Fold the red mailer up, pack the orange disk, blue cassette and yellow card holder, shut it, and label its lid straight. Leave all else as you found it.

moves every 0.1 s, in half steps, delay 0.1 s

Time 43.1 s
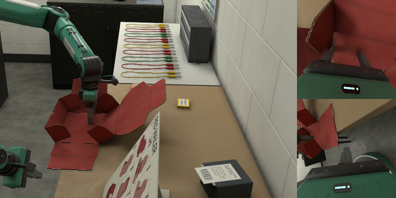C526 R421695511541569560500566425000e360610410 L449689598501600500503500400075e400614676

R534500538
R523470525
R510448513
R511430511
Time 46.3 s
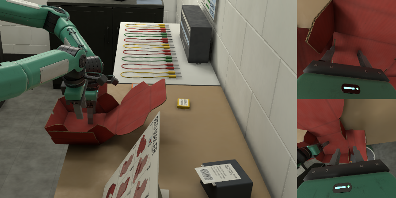C526 R450654545499598520496520402050e414586454 L449689598500600500503500400075e401614675

R530500532467490524500
R516500516480494514500
hold
hold
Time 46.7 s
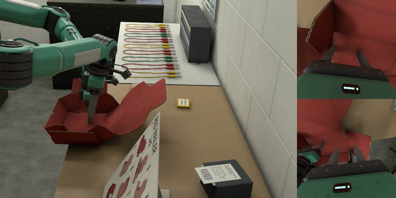C526 R456654550482598500500500400050e420585470 L449689598500600500503500400075e401614675

hold
hold
hold
R516516502500500516500
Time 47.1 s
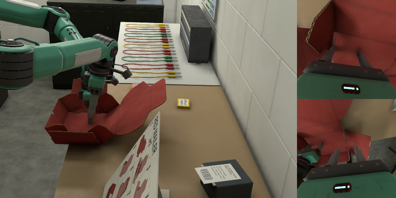C526 R456654550483598500500500400050e420585470 L449689598501600500503500400075e401614675

R534532504500500532500
R539540507499500538500
R538540505499500538500
R534542504502500536500
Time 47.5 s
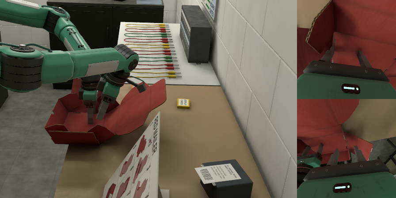C526 R464662551457590500500500400050e423594486 L449689598500600500503500400075e401614675

R508552503501500526500
R478562501499500512500
R466560500
R468550500500500500475
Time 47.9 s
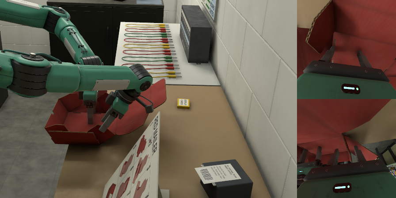C526 R462674551446584500500500400050e422603493 L449689598500600500503500400075e401614675

R482530502
R493510505500500500460
R499500510500500500475
R499500508
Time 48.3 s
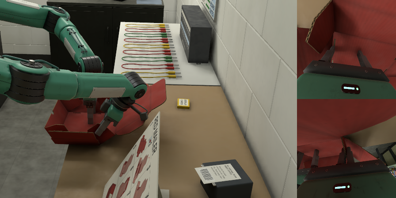C526 R459678552445584500500500400002e422605493 L449689598501600500503499400075e401614675

hold
R500500502498500498500
R494502501498500484500
R488506501500500470500
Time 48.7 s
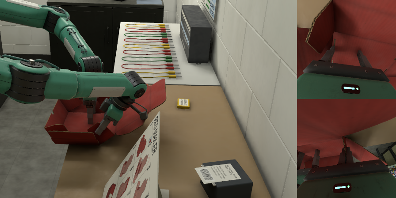C526 R459678552450586500500500400002e422604490 L449689598501600500503499400075e401614675

R486508500501500460500e496470433
R484510500500500454500
R484512500498500451500
R486514500500500454500 L495524509
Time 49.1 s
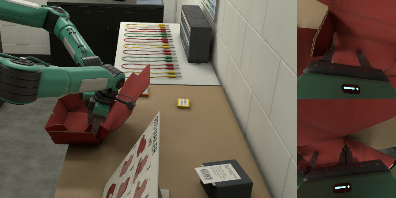C526 R455679552481598500499500400002e421597476 L449689598501600500504499400075e401614675

R488518499500498454500
R488518499500500454500
R490520499498500453500
R490520499499500458500
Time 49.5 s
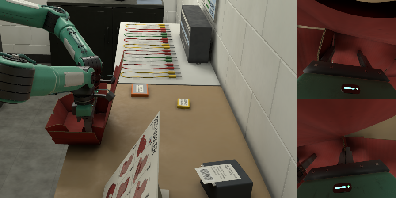C526 R452682553518598500500500400002e419594469 L449689598501600500504499400075e401614675

R494520499500500470500
R496522500498500482500 L493520509
R498518498499500494500 L493498509
R498518498 L493468509500502500485
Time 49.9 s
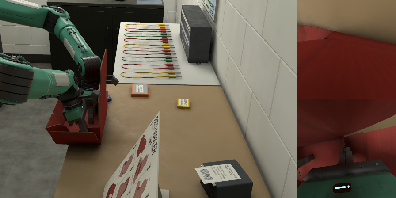C526 R451683553533594501500501400002e419594468 L448689598500600500504500400075e400614676

L493426505500502484500
L490396499500504464477
L486404500502506448500
L485420508502506438500e472470547
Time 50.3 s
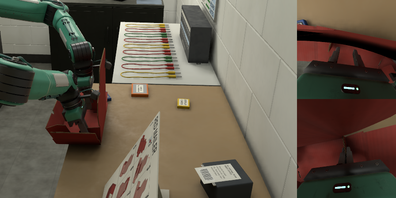C526 R451684553534594502500502400002e419594468 L447671599525597500501500400043e397607684

L488452529500502434500e457488555
L494478548500500434500
L494494550499500443500
L495496542500502454500
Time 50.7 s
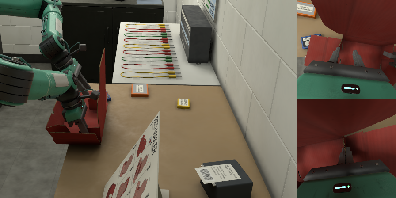C526 R451684553534594502500502400002e419595467 L445664607566575500500500400043e386608696

L499498524499502472500
hold
hold
hold
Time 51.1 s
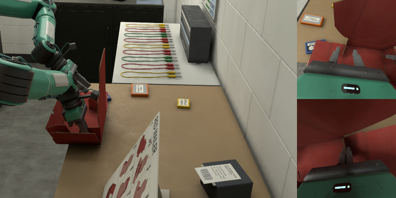C526 R451684553534594502500502400002e419595467 L445664611575566499499499400043e381610699

L498498500
L498508500502498498503
L496528500
L492550499500498500504e499522492
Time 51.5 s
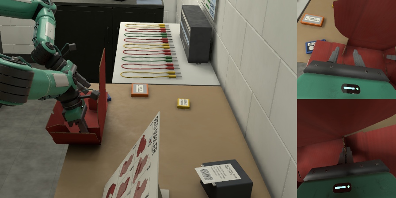C526 R451684553534594502500502400002e419595467 L444667611576565500500500400046e381611699

L492562499e499526490
L498562500500498500500e499528488
L512544499
L524526499500500500496
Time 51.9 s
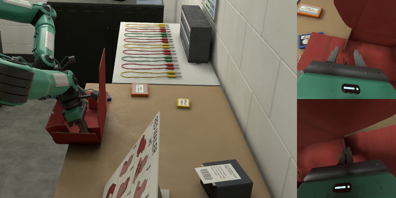C526 R451684553534594502500502400002e419594468 L445679611576565501502500400050e381617696

L529516497
L523510495500500500464
L514506488
L506504485
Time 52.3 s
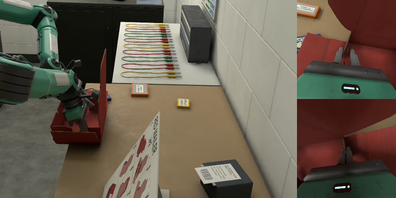C526 R451684553534594500500500400002e419594468 L449681611575566502502500400014e383617695

R498518498
hold
hold
L500500504500500498527
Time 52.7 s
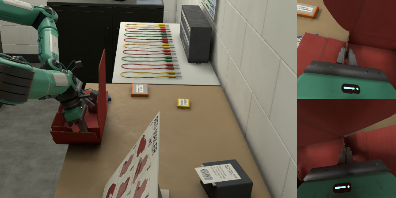C526 R451684553535594500500500400002e419594468 L450681609575566501502500400013e383618694

L495498509500500500531
L479490509
R498514498 L463474507500500498505e488488517
R502506498498500514500 L463444507500500500500e491470523
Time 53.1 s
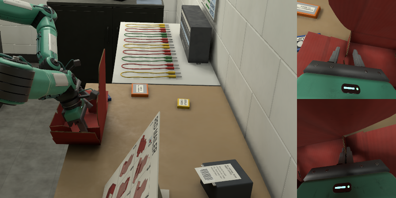C526 R451684553535594500500500400002e419594468 L445679611575566501502500400043e381616697

R506494501499500526500 L470420514497500506488e486454531
R510490501500500536500 L469434538484502514500e451442556
R510488501499500540500 L462464564469504522488
R510488501499500540500 L454498581458506529500
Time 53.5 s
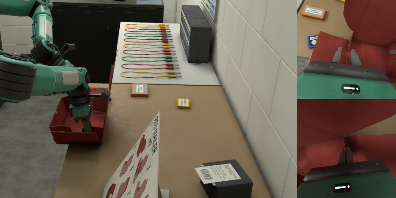C526 R453681553511599500500500400002e420593471 L438666619568573492501488401019e370605709

R510488501499500542500 L445522588452508530491
R510490499501500540500 L445538586452508526500
R512490498501500538500 L448546580455508523500
R510492497501500528500 L462538560468506514500
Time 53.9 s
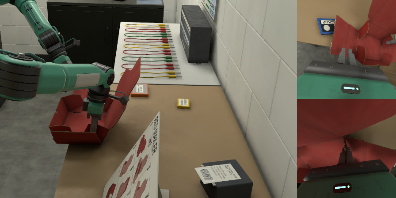C526 R456679553480598499500499400002e421596477 L427673638551577462500455411009e341594722

R508494499500500520500 L474528543479504507500
R504496499500500514500 L478526532483504506500
R504496499501500512500 L478526530485504506503
R502496496501500510528 L478526530485504506491
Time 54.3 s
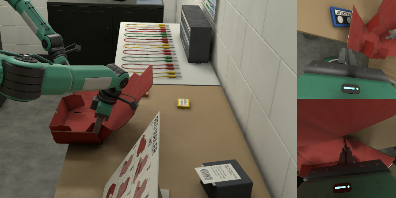C526 R458678554467594499500499400002e422598482 L422680647546573449501443418012e333591723

R499494494 L478524532485504506500
R499494492500500500520 L478524530485504506500
R505478493 L486514516489504505500
R513458496500500500512 L493502505
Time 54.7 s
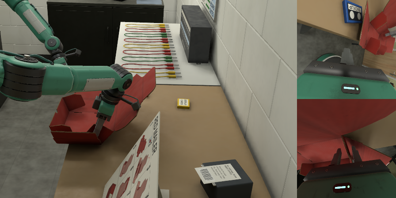C526 R458676553465594499500499400035e422598482 L418685653541569441501435424000e330591724

R511442507501500494500 L498498498498500500500
R499438522500500486517
R472458543501498476500 L496498498
R448482564502498464508
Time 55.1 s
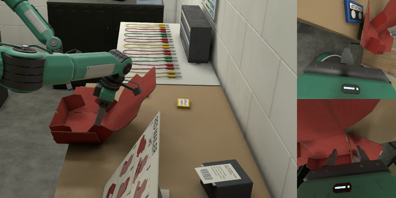C526 R458665558475597499501500400064e423590481 L418685653541569440501434425000e330591724

R446518560500498466500e503482510
R461552541501498474500
R480576518500500482500
R492584503501500488503
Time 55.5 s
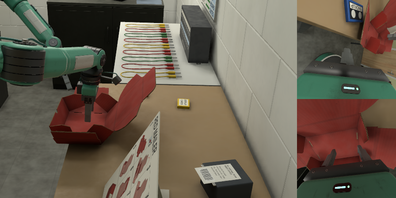C526 R449674568496600499502499400072e423591483 L418685654541569440501434425000e330591724

R494580499501500494500
R496566498500500496500
R496550500500500496500
R496536498
